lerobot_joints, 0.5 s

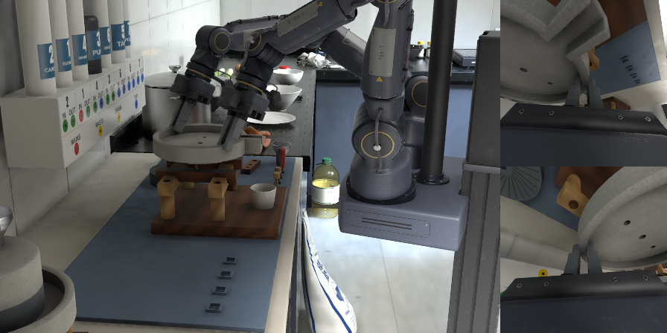R joints -34 66 31 50 -39 58 -2, 526 282 200, 23 43 -87, -88 47 0, 11. L joints 12 -6 9 125 -56 57 91, 351 372 198, 22 44 -87, -90 43 -1, 11. Torso joints 511. Base. Camera -246 1548 565, 40 -87 -30, -91 -42 0
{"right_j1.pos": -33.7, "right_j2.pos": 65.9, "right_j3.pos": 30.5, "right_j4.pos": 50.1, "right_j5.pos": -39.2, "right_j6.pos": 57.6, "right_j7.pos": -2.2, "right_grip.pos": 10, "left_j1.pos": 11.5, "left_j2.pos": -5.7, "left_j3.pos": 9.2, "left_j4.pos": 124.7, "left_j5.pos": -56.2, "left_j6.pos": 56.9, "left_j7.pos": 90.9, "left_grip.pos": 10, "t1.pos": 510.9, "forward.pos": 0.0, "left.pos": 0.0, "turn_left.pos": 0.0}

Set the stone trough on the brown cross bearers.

{"right_j1.pos": -32.9, "right_j2.pos": 66.0, "right_j3.pos": 30.9, "right_j4.pos": 50.9, "right_j5.pos": -38.8, "right_j6.pos": 56.8, "right_j7.pos": -2.7, "right_grip.pos": 0, "left_j1.pos": 11.5, "left_j2.pos": -5.2, "left_j3.pos": 9.2, "left_j4.pos": 124.9, "left_j5.pos": -56.4, "left_j6.pos": 56.7, "left_j7.pos": 90.7, "left_grip.pos": 0, "t1.pos": 511.4, "forward.pos": 0.0, "left.pos": 0.0, "turn_left.pos": 0.0}
